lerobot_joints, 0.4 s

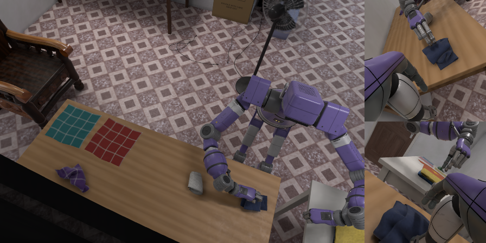R joints 80 30 -53 81 110 -69 -68, 506 0 870, -6 41 -91, -13 90 42, 60, tips 15 9 124, 24 85 126, 6 85 125, -10 40 66. L joints 77 55 -28 92 96 -91 -49, 504 272 952, -1 0 -100, -26 97 0, 17, tips 15 -24 124, 15 -69 125, 7 -44 74, -10 -40 66. Torso joints 386. Base. Camera 964 -211 2184, -47 -21 -86, -43 90 1
{"right_j1.pos": 80.4, "right_j2.pos": 30.0, "right_j3.pos": -52.7, "right_j4.pos": 81.0, "right_j5.pos": 110.2, "right_j6.pos": -68.6, "right_j7.pos": -68.2, "right_grip.pos": 63, "right_thumb_x.pos": 15.2, "right_thumb_y.pos": 9.4, "right_thumb_z.pos": 124.2, "right_index_x.pos": 23.7, "right_index_y.pos": 84.8, "right_index_z.pos": 125.6, "right_middle_x.pos": 6.4, "right_middle_y.pos": 84.5, "right_middle_z.pos": 125.4, "right_ring_x.pos": -9.8, "right_ring_y.pos": 40.2, "right_ring_z.pos": 65.8, "left_j1.pos": 77.4, "left_j2.pos": 55.2, "left_j3.pos": -28.1, "left_j4.pos": 92.5, "left_j5.pos": 96.4, "left_j6.pos": -91.1, "left_j7.pos": -48.7, "left_grip.pos": 18, "left_thumb_x.pos": 15.0, "left_thumb_y.pos": -24.4, "left_thumb_z.pos": 124.4, "left_index_x.pos": 15.0, "left_index_y.pos": -69.4, "left_index_z.pos": 125.2, "left_middle_x.pos": 6.5, "left_middle_y.pos": -44.0, "left_middle_z.pos": 73.9, "left_ring_x.pos": -9.9, "left_ring_y.pos": -40.0, "left_ring_z.pos": 65.8, "t1.pos": 386.3, "forward.pos": 0.0, "left.pos": 0.0, "turn_left.pos": 0.0}

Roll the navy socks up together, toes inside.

{"right_j1.pos": 78.3, "right_j2.pos": 28.4, "right_j3.pos": -53.2, "right_j4.pos": 79.4, "right_j5.pos": 109.0, "right_j6.pos": -67.2, "right_j7.pos": -70.5, "right_grip.pos": 63, "right_thumb_x.pos": 15.3, "right_thumb_y.pos": 9.5, "right_thumb_z.pos": 124.2, "right_index_x.pos": 23.7, "right_index_y.pos": 84.6, "right_index_z.pos": 125.6, "right_middle_x.pos": 6.4, "right_middle_y.pos": 84.9, "right_middle_z.pos": 125.4, "right_ring_x.pos": -9.9, "right_ring_y.pos": 39.9, "right_ring_z.pos": 65.6, "left_j1.pos": 77.4, "left_j2.pos": 55.3, "left_j3.pos": -28.1, "left_j4.pos": 92.5, "left_j5.pos": 96.4, "left_j6.pos": -91.1, "left_j7.pos": -48.7, "left_grip.pos": 18, "left_thumb_x.pos": 14.8, "left_thumb_y.pos": -23.7, "left_thumb_z.pos": 124.4, "left_index_x.pos": 14.9, "left_index_y.pos": -69.9, "left_index_z.pos": 124.8, "left_middle_x.pos": 6.2, "left_middle_y.pos": -44.5, "left_middle_z.pos": 74.0, "left_ring_x.pos": -9.9, "left_ring_y.pos": -40.0, "left_ring_z.pos": 65.9, "t1.pos": 386.4, "forward.pos": 0.0, "left.pos": -0.1, "turn_left.pos": 0.0}
